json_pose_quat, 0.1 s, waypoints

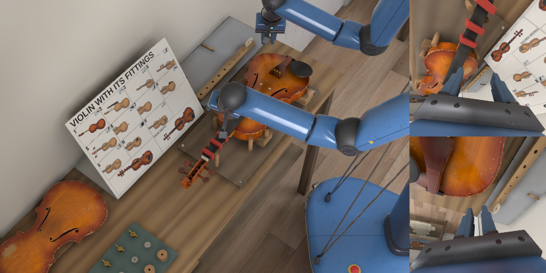R 432 -399 966, 0 -21 -98, 100 -4 1, 20. L 594 -61 1017, 13 -47 -87, 93 -25 27, 62. Base. Camera 614 979 2378, 2 -57 -82, -100 0 -2
{"right": {"position": [0.432, -0.399, 0.966], "rotation": [0.077, 0.718, 0.688, -0.073], "gripper": 0.020}, "left": {"position": [0.594, -0.061, 1.017], "rotation": [0.236, 0.784, 0.567, -0.089], "gripper": 0.062}, "base": [0.000, 0.000, 0.000]}

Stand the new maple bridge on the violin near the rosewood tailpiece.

{"right": {"position": [0.471, -0.445, 0.950], "rotation": [0.035, 0.832, 0.548, -0.074], "gripper": 0.015}, "left": {"position": [0.657, -0.008, 1.024], "rotation": [0.203, 0.843, 0.498, -0.015], "gripper": 0.063}, "base": [0.000, 0.000, -0.001]}
